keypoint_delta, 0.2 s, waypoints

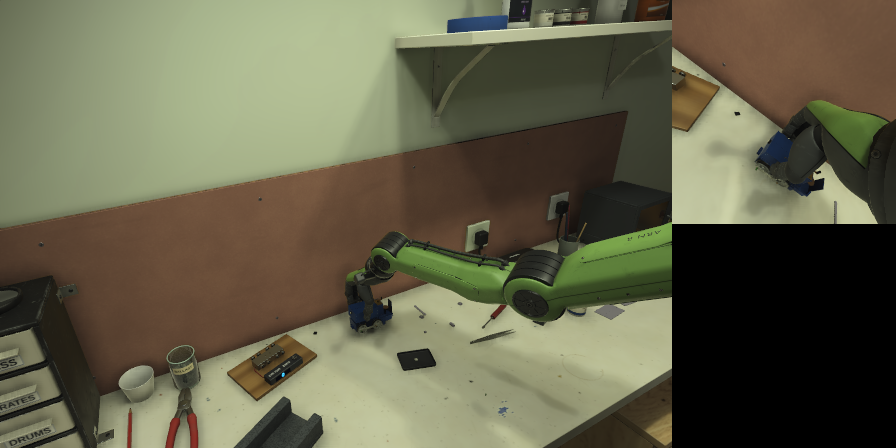R 26 592 819, 0 100 -2, -51 2 86, 33, tips 16 20 124, 21 69 125, 4 68 125, -12 66 121. Camera 652, -2 40 92, 100 6 0

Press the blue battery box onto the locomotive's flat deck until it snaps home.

R502499501491501512507500486t504543482i499476491m500488495r500495498
